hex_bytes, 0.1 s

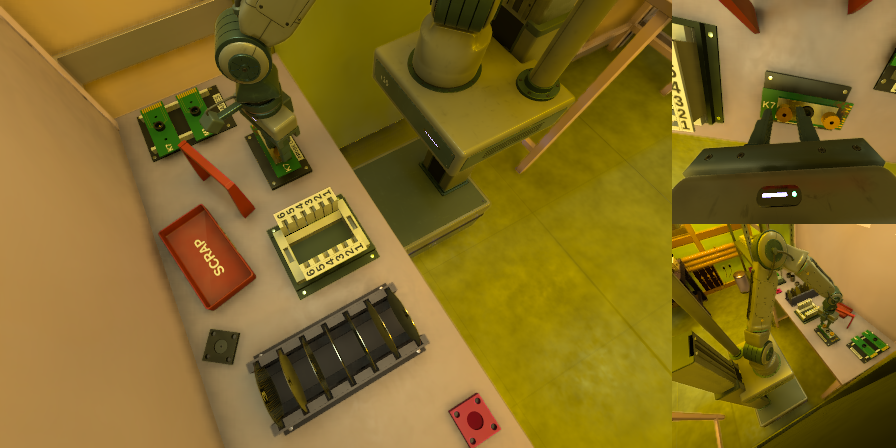R -132 520 372, 0 100 0, -69 0 72, 33. Base. Camera 1440, -3 93 37, 100 4 0

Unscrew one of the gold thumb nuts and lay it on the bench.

8027FE813800800800B29800800800
